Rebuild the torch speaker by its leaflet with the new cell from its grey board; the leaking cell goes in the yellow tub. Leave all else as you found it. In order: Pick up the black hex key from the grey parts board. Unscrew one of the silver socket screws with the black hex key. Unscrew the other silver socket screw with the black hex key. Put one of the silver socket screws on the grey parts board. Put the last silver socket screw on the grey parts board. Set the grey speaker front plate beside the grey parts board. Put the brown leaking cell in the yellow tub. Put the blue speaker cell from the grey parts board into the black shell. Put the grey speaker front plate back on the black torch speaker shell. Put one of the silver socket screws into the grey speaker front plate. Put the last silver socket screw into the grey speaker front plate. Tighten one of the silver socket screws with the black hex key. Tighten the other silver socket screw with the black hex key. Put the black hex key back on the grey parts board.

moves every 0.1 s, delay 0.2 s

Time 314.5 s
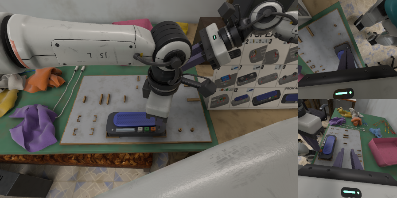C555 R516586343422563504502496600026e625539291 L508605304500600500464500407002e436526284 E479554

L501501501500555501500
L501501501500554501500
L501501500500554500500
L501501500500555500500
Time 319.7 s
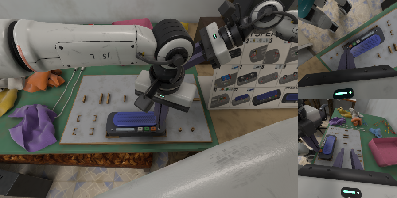C555 R516585343422563504502496600026e625539291 L509604304500600500406500534002e437529284 E479554

L500495500
L500495500500499500500
L500493501500497499500
L501487501500487497500
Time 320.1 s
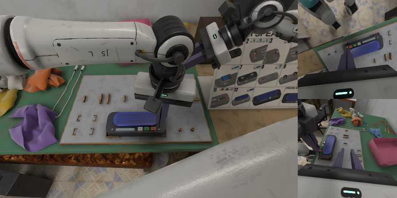C555 R516585343422563504502496600026e625539291 L509602304500600500402500518002e437527284 E479554

L501480501499475494500
L501479503498467492500
L501482506497463491500
L500486510495461491500
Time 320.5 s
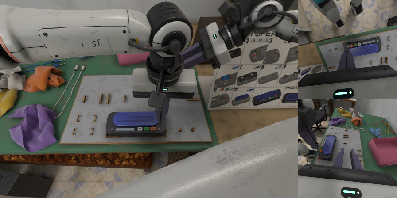C555 R516585343422563504502496600026e625539291 L509597304504600500400504498002e434525283 E479554

L498489514494461491500
L497493517493462491500
L497496518492462490500
L497499518490462490500
